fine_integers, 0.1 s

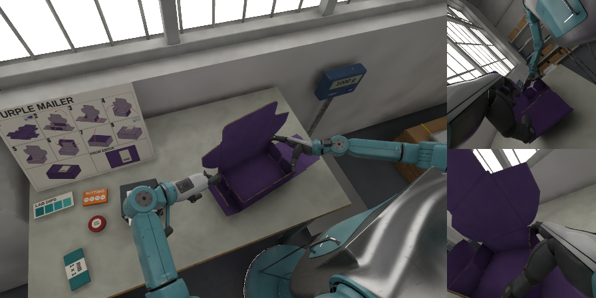R 437 -99 65, 1 95 -30, 99 -7 -16, 96, tips 17 -37 106, 22 129 107, 4 131 108. L 442 197 158, -2 -47 -88, 4 88 -47, 29, tips 16 -16 107, 16 -77 108, 6 -43 74. Base. Camera 194 362 881, 40 -34 -85, -58 -81 5
43731,-9858,6493,-15338,-12764,-9522,9600,1739,-3676,10599,2167,12936,10712,393,13089,10843,44232,19706,15826,-702,-30424,7576,2920,1585,-1609,10684,1628,-7733,10779,645,-4325,7408,0,0,0

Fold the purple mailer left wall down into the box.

43510,-9340,5926,-15206,-13128,-9779,9582,-160,-3078,10797,2210,12689,10893,393,13085,10851,44392,22496,15653,-802,-30197,8069,2905,1528,-1661,10682,1592,-7665,10745,641,-4330,7391,1,-7,-1
